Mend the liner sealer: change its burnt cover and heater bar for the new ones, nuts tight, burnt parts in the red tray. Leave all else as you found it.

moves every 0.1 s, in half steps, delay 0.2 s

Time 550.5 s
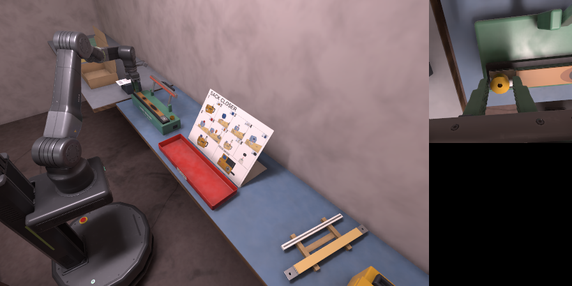C543 R381673553500600500553500415034e361578470

R499500498502610499500
R499498498500610500500
R499498498500610500500
R499498498500612500500
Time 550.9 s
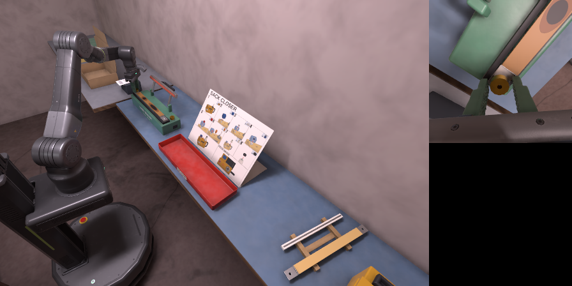C543 R381673553500600500473500404034e361578470

R498498496500612500500
R499498498500602500500
R501498497502564499500
hold
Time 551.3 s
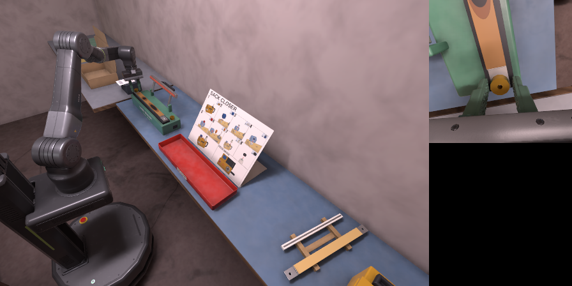C543 R381673553500600500410500456034e360578470

R498498496500504500500
R499498498500500500466
hold
hold
